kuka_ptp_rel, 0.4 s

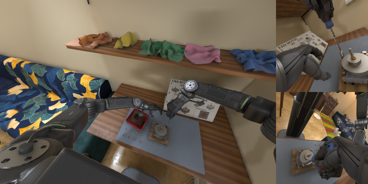R joints 87 27 -106 78 129 -74 -97, 477 -72 254, 0 -2 -100, -74 68 -1, 22, tips 13 20 105, 20 55 106, 5 55 105, -9 36 47, -18 35 43. L joints 52 34 -83 79 118 -23 -50, 518 14 141, -4 -43 -90, -51 79 -35, 49, tips 13 -8 104, 20 -70 106, 5 -70 105, -8 -34 55, -18 -33 50. Torso joints 841. Base. Camera 132 28 752, 66 23 -71, 33 -94 0

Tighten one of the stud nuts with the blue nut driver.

R: PTP_REL {A1 -0.07, A2 -0.17, A3 -0.23, A4 -0.24, A5 -0.30, A6 -0.08, A7 -0.11}
R: GRIP(7.3)
L: PTP_REL {A1 -0.03, A2 -0.01, A3 0.06, A4 -0.06, A5 0.04, A6 -0.06, A7 -0.07}
L: GRIP(49.6)
